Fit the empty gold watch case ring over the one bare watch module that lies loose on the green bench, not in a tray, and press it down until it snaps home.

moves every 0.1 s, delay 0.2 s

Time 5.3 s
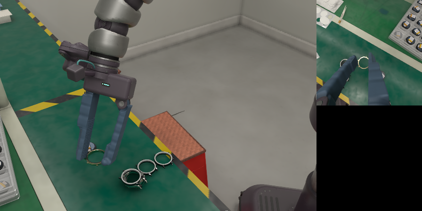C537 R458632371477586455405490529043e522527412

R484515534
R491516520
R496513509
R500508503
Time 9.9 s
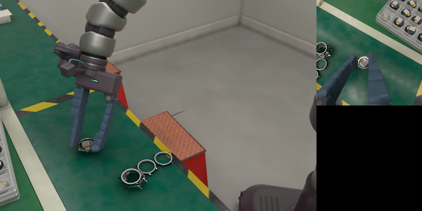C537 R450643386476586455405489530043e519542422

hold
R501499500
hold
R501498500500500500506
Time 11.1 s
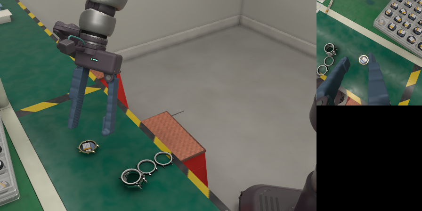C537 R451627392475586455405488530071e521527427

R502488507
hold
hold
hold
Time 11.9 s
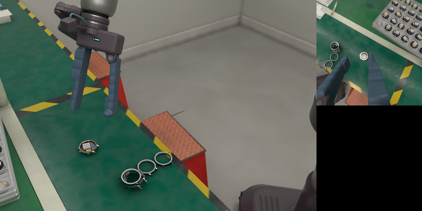C537 R453622395476586455405489530071e522522429

hold
hold
hold
hold
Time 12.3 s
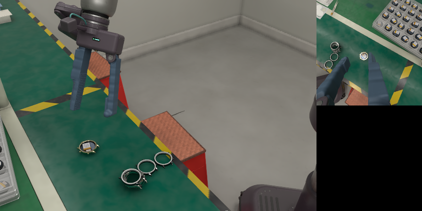C537 R452622395476586455405489530071e522522429

hold
hold
hold
hold
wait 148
done
